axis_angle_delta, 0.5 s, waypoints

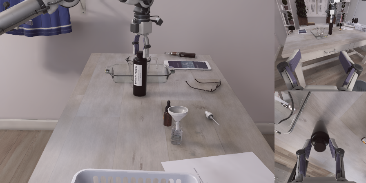R 716 -357 1068, -1 1 -100, 2 -100 -1, 48. L 508 360 1087, 48 -88 -7, -88 -48 -2, 96. Camera -126 -1372 1452, 58 71 -39, 78 -63 1

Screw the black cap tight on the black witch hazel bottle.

right position: 0.0 0.0 0.1; rotation: 0.00 0.00 1.00 48.5
left position: 0.0 0.0 0.0; rotation: 0.17 -0.98 -0.09 0.1
